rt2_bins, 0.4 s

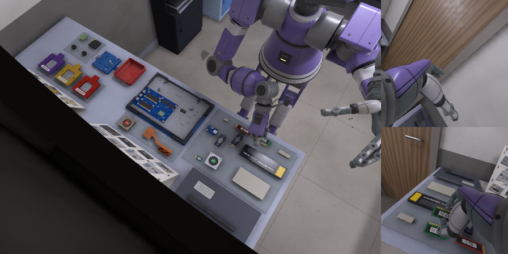R 331 98 60, 2 35 -94, 100 0 2, 14, tips 18 26 107, 17 67 108, 6 44 66, -10 42 58. L 486 247 576, 79 -56 -24, -56 -82 5, 96, tips 15 12 123, 21 -106 124, 4 -106 125, -13 -107 122. Base. Camera 848 133 1089, -35 -28 -90, -58 81 -3

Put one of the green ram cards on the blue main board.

0 146 55 135 128 128 128 255 128 128 129 128 128 128 128 128 127 128 128 127 128 128 128 128 128 128 0 128 128 128 128 128 128 128 128 128 128 128 128 128 128 128
